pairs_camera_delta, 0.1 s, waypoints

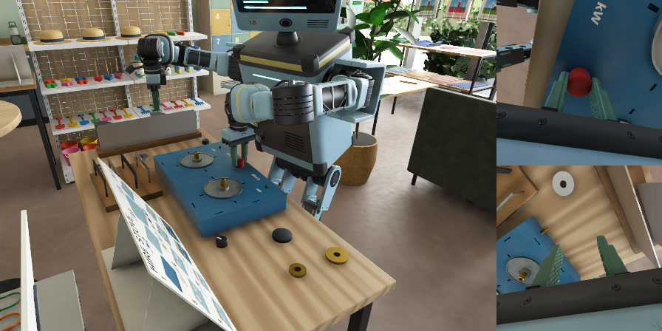R -354 -236 1322, -1 89 45, -20 -44 87, 50. L -31 -17 1184, 0 89 46, -78 28 -56, 31. Base. Camera 614, 0 -89 -46

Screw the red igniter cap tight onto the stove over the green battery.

R: position x=+0 y=+0 z=+0 | L: position x=+0 y=-2 z=+0 rotation rx=-0.4 ry=+1.5 rz=+1.1 grip=-30 | base forward=+0 left=+0 turn_left=+0.0
